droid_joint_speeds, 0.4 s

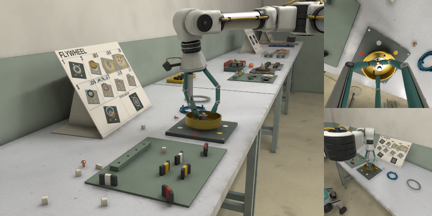R joints 105 68 -98 114 91 -97 136, 524 -399 55, -10 -12 -99, 1 -99 12, 34, tips 0 -12 200, 10 6 200, -40 23 200. Torso joints 257. Base. Camera 207 598 356, 39 -88 -26, -91 -41 0

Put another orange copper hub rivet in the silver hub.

[-0.03, 0.00, -0.01, 0.02, -0.02, 0.03, 0.02, 0.83, 0.000, 0.000, 0.000, 0.000, 0.000, 0.000, 0.000, 0.000, 0.000, 0.000, 0.000, 0.000, 0.000]
